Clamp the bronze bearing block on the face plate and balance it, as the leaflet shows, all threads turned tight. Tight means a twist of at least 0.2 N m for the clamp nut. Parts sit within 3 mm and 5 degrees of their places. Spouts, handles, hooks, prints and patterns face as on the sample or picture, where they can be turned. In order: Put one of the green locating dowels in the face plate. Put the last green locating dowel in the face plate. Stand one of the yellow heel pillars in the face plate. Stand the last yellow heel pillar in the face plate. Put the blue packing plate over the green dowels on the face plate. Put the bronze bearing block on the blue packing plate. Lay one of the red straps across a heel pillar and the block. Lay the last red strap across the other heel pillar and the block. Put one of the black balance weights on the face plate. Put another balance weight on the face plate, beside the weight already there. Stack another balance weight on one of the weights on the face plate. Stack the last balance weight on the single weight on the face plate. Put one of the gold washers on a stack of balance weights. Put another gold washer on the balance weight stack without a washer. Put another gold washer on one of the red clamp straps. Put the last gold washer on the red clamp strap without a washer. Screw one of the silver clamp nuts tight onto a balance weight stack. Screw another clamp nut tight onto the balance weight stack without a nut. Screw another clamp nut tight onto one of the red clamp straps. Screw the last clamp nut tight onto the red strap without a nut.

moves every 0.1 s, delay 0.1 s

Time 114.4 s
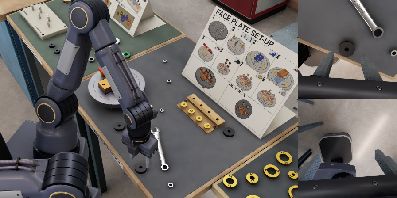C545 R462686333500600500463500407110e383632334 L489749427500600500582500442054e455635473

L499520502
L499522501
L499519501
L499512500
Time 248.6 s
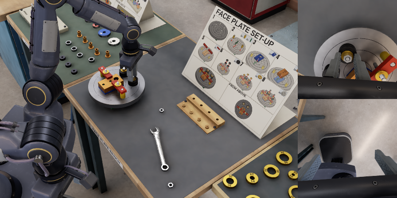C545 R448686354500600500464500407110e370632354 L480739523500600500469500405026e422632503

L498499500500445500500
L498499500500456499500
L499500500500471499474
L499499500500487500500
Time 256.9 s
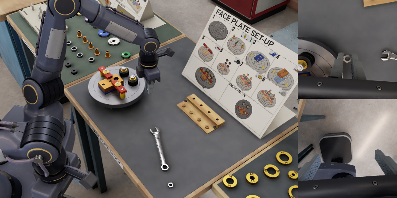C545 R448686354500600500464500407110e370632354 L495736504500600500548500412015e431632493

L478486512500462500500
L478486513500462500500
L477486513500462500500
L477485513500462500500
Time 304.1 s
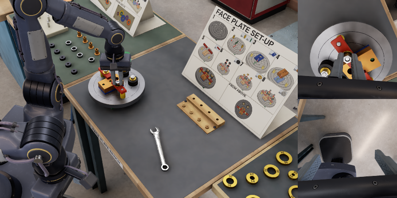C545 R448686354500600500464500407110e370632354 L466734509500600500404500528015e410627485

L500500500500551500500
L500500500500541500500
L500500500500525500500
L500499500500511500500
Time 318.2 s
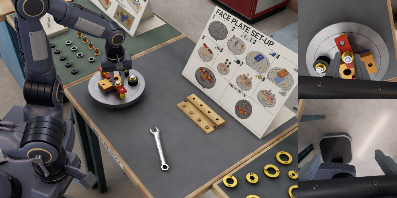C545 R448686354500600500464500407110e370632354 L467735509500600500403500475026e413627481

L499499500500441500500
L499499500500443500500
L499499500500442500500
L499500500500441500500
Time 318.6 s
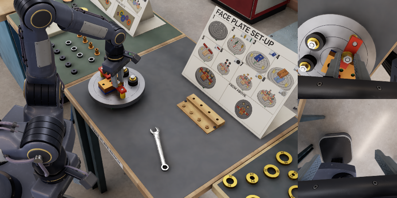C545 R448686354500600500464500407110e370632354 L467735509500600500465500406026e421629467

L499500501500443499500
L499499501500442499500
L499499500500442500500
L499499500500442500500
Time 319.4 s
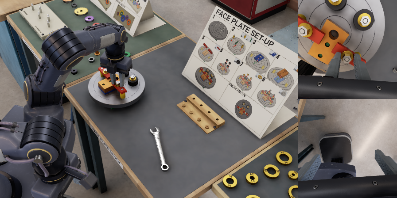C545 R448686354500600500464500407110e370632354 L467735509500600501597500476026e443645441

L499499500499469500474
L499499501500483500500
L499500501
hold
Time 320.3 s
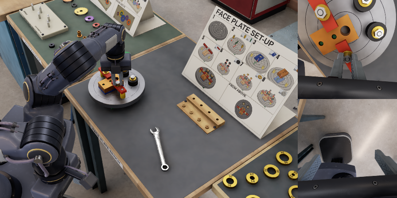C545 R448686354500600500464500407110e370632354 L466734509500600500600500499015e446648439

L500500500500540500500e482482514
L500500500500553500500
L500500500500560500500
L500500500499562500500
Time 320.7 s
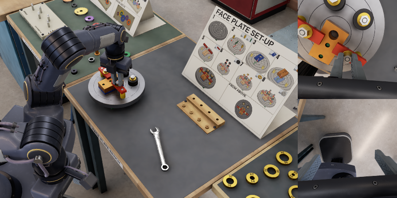C545 R448686354500600500464500407110e370632354 L466735509500600501584501445015e440642444

L500500500499562500500e472477532
L500500500499562500500
L500500500499561500500
L500500500499560500500
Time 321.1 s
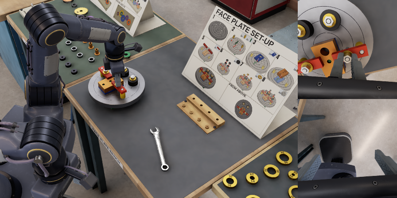C545 R448686354500600500464500407110e370632354 L466735509500600500501500400015e425631461

L500500500499561500500
L500500500499562500500
L500500500499562500500
L500500500499562500500
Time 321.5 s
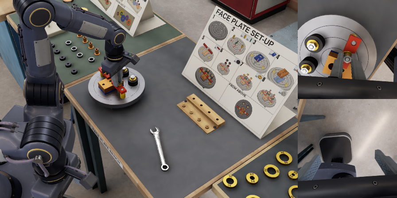C545 R448686354500600500464500407110e370632354 L466735509500600500423500436015e416627475

L500500500499561500500
L500500500500561500500
L500500500500561500500
L500500500500558500500
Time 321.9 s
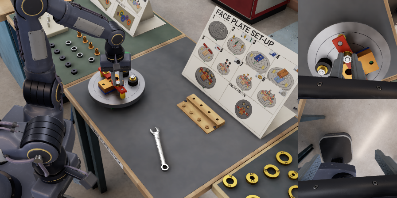C545 R448686354500600500464500407110e370632354 L466735509500600500400500507015e412627483

L500500500500547500500
L500500500500535500500
L500500500500519500500
L500500500500509500500
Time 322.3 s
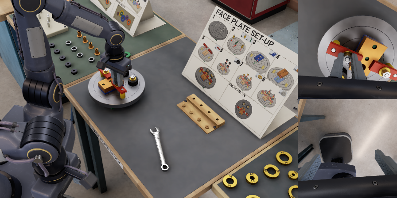C545 R448686354500600500464500407110e370632354 L466735509500600500421500562015e410627487

hold
hold
L500500500500502500511
hold
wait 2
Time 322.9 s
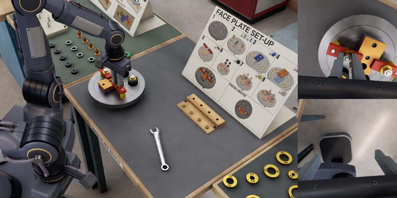C545 R448686354500600500464500407110e370632354 L466735509500600500423500563015e410627487

hold
hold
hold
hold
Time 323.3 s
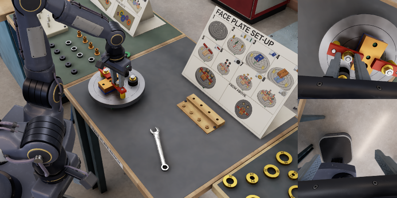C545 R448686354500600500464500407110e370632354 L467735509500600500423500564026e410627488

hold
hold
L498500500
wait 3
L499490500
L498480501500497500500e491498485
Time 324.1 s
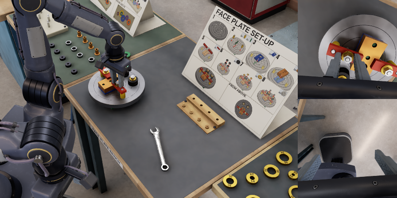C545 R448686354500600500464500407110e370632354 L466735509500600500423500564026e410627487

L497474503500486500500e490498479
L495475505500474500540e494499477
L494480508500466500540e500500475
L493485509500462500540e508501470
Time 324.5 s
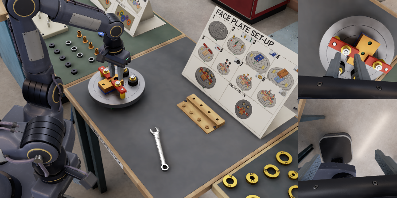C545 R448686354500600500464500407110e370632354 L465725511500600501410500543026e406626477

L493489508500462500540e512502471
L494490508500462500540e512503476
L494490509500462500540
L493490509500463500540
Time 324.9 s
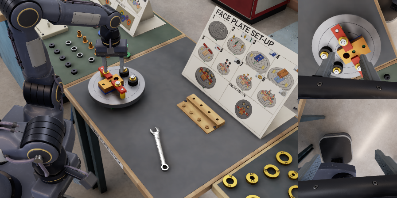C545 R448686354500600500464500407110e370632354 L463720514500600500401500488064e411628466

L493489508500463500538
L493489509500462499500
L493490509500463499500
L493490508500462500500
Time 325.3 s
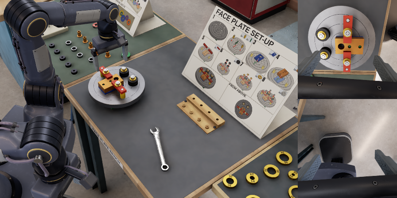C545 R448686354500600500464500407110e370632354 L461716518500600500422501438110e417630458

L494489508500462500500
L494490509500463500500
L494491508499467500500
L495493506499474500500
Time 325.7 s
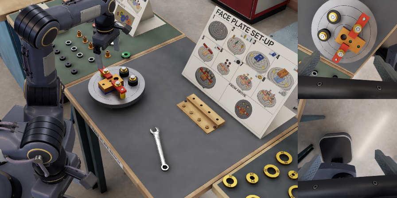C545 R448686354500600500464500407110e370632354 L458711521500600500466500406110e425633453

L496495504500485500500
hold
L499500500500500500500
L499500500
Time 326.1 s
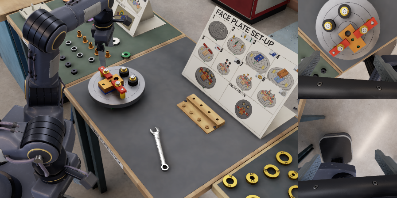C545 R448686354500600500464500407110e370632354 L457710523500600500484500401110e428634452

hold
hold
hold
hold
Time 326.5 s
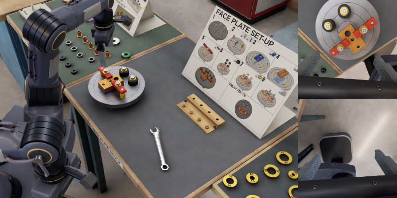C545 R448686354500600500464500407110e370632354 L457710522500600500484500401110e428634452

hold
hold
hold
hold
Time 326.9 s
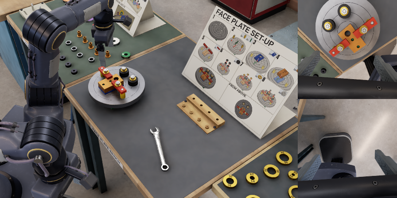C545 R448686354500600500464500407110e370632354 L457710522500600500483500401110e428634452

done
